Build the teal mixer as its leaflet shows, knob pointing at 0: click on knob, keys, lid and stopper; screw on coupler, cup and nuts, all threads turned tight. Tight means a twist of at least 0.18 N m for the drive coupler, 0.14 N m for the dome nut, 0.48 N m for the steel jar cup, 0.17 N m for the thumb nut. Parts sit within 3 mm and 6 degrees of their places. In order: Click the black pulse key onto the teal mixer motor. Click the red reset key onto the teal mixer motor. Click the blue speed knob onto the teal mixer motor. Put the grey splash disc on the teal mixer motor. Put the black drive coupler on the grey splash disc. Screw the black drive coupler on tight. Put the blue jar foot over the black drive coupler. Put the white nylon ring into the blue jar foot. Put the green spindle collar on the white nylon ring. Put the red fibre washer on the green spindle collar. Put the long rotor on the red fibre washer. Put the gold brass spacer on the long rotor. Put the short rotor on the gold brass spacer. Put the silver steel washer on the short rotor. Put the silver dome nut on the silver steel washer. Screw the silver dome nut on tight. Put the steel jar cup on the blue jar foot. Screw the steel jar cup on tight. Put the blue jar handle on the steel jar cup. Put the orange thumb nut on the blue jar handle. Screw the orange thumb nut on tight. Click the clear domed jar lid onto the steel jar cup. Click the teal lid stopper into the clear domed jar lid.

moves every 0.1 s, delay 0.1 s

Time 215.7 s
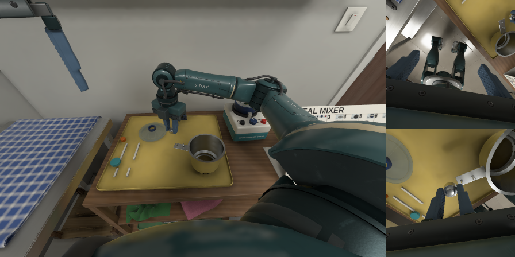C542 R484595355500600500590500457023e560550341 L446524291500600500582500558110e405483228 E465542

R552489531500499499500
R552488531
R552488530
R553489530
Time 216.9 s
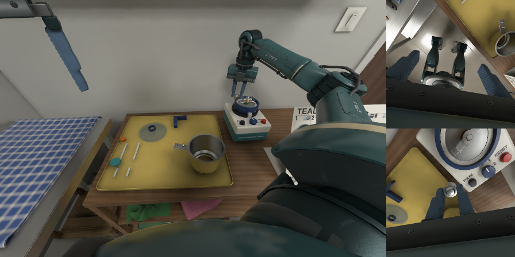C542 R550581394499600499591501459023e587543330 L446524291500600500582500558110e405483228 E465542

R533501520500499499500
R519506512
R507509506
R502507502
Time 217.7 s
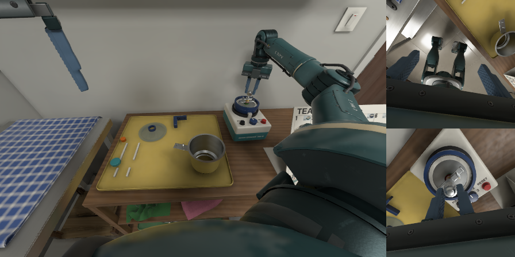C542 R566582403500600499591500460023e584542332 L446524291500600500582500558110e405483228 E465542

hold
hold
R499500500
hold
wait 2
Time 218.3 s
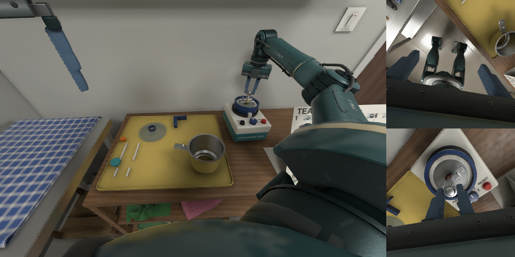C542 R566582403500600499591500460023e584542332 L446524291500600500582500558110e406483228 E465542

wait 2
R501502501501500500500
R501504501
R501505500
R500505500
R500505500
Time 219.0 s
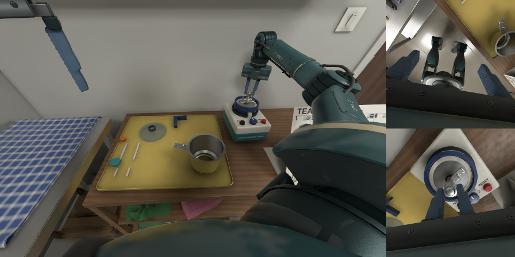C542 R566584404500600500592500460023e585543332 L446524291500600500582500558110e406483228 E465542

R500505500
hold
hold
R500501500
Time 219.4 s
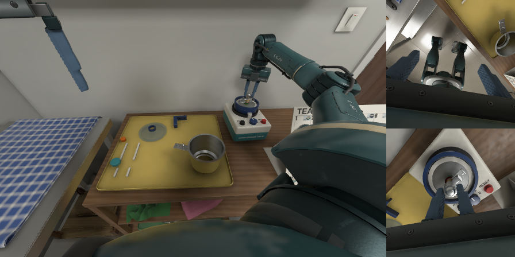C542 R566586404500600500592500460023e585543332 L446524291500600500582500558110e406483228 E465542

hold
R500501500500504501500
R500501500500524501500
R499501500500544501500e502496500
R499501501500553500500
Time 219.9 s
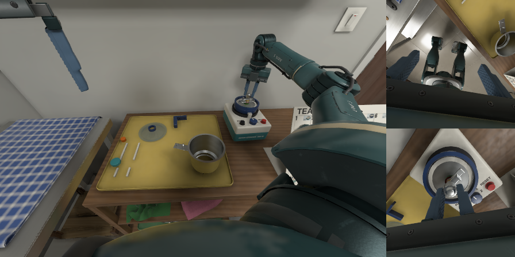C542 R566586404500600500584500446023e585543332 L446524291500600500582500558110e406483228 E465542

R500500501500556500500
R500500501500556501500
R500501501500555501500
R500501501500555500500
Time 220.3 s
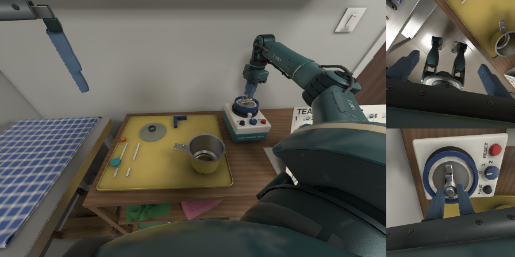C542 R566586404500600500507500400023e585543332 L446525291500600500582500558110e405483228 E465542

R501501501499555500500
R501501501499555500500
R501501501499555500500
R501501500500555500500
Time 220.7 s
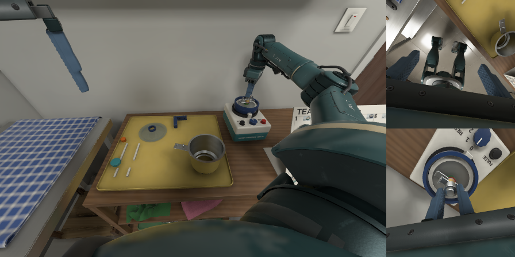C542 R566586404500600500438500421023e584543332 L446525291500600500582500558110e405483228 E465542

R501501500500556500500
R501501500499556501500
R500501500499555501500
R500501500499555501500
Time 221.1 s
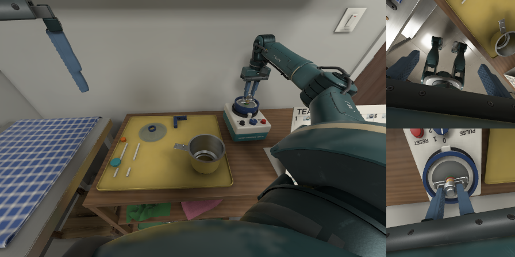C542 R566586405501600500400501494023e584544332 L446525291500600500582500558110e405483228 E465542

R500500500500555501500
R500500500500555501500
R500500500500555501500
R500500500500556500500
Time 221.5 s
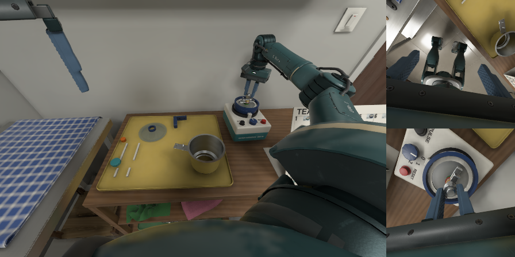C542 R567586404500600500429501570023e584544332 L446525291500600500582500558110e405483228 E465542

R500500499500556500500
R500500499500555500500
R500500499500555500500
R500500499500555501500
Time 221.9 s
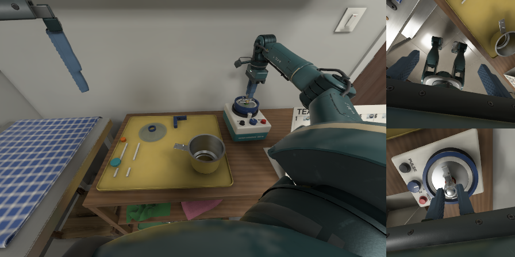C542 R567586404500600500506500600023e584545332 L446525291500600500582500558110e405483228 E465542

R499500500499548501510
R499500500499508500508
R499500501500464500500
R500500501501445500500
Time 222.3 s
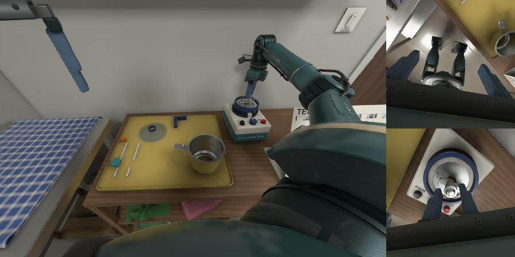C542 R566586404500600500556501583031e584545332 L446525291500600500582500558110e405483228 E465542

R500501500501442500500
R500500500501442500500
R500500500500441500500
R500500500500441499500
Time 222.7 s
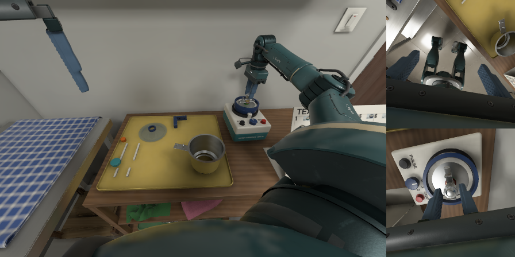C542 R566587404500600500474500597031e584545332 L446525291500600500582500558110e405483228 E465542

R499500500501442500500e502495500
R500500500501442500500
R501500500501442500500
R500500500500442500500
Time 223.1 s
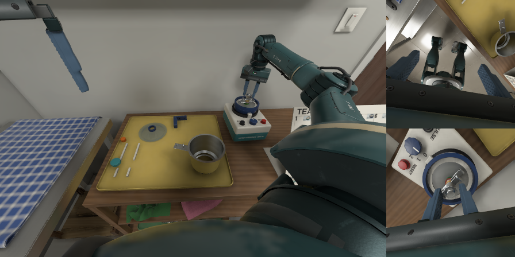C542 R566586404500600500408500540031e584544332 L446525291500600500582500558110e405483228 E465542

R500500500500441500500
R500500500501441500500
R500500500501442500500
R500500500500442500500
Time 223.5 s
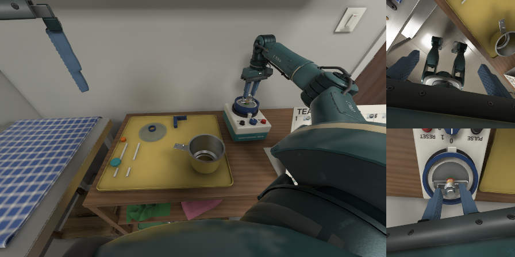C542 R566586404500600500411500454031e584544332 L446525291500600500582500558110e405483228 E465542

R500500500500442500500
R500500500501442500500
R500500500501441500500
R500500500500441500500
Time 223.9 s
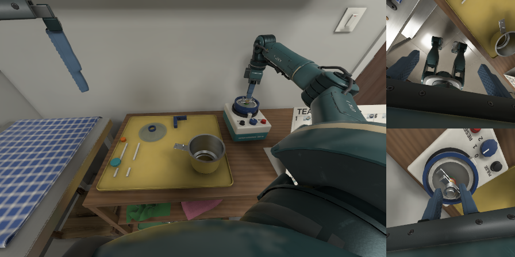C542 R566586404500600500480500402031e585543332 L446525291500600500582500558110e405483228 E465542

R499500500500450500483
R499500500500491500500
R500500500500535500500
R500500500500555500500
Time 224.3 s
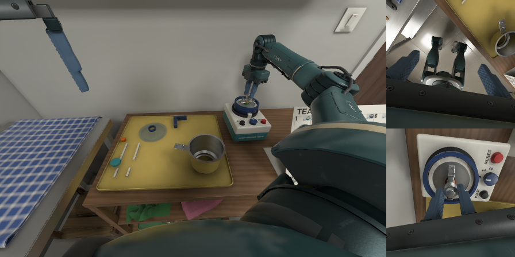C542 R566586404500600500536500407024e584543332 L446525291500600500582500558110e405483228 E465542

R501500500500558500500
R501500500499559500500
R500500500499559500500
R499500500499558500500
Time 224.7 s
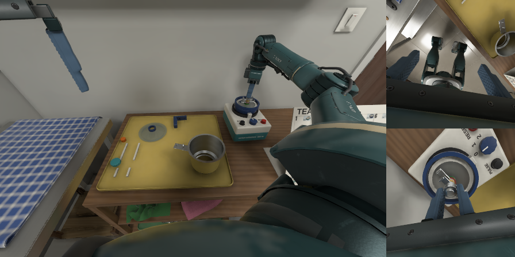C542 R566586404500600500453500412023e584544332 L446525291500600500582500558110e405483228 E465542

R499500499499558500500
R499500499500558501500e502497500
R499500500500558501500
R500500500500559501500
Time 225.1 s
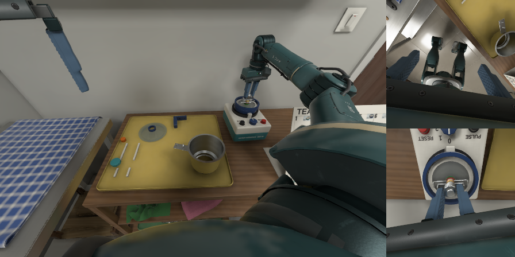C542 R566587404501600500402501481023e584544332 L446525291500600500582500558110e405483228 E465542

R499500500499559501500
R499500500499558501500
R499500500500558500500
R500500500500559500500
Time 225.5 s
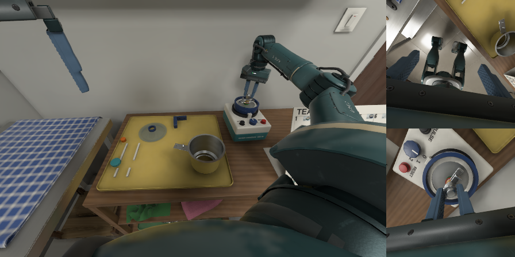C542 R566587404500600499431501572023e584544332 L446525291500600500582500558110e405483228 E465542

R500500500500559501500
R500500500500558500500
R500500500500558500500
R500500500500558500500
